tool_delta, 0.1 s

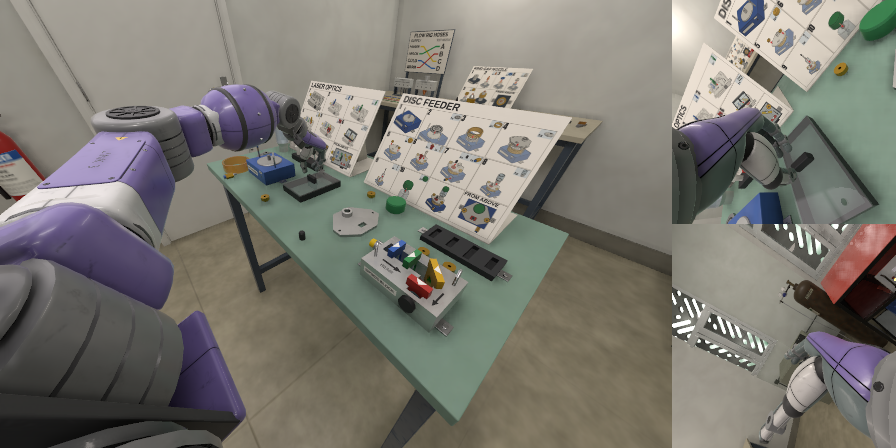R 453 -120 -91, 55 -5 83, 83 11 -54, 96, tips 15 -12 123, 21 106 124, 4 106 125, -13 107 122. L -81 300 688, -22 94 25, -76 0 -65, 24, tips 15 -27 124, 24 -67 126, 6 -66 125, -10 -40 66. Base. Head 49 37. Camera 376, 0 61 79, 100 0 0

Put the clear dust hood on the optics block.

R500500500 L503499503500499500501t500500500r500500500 B500500500
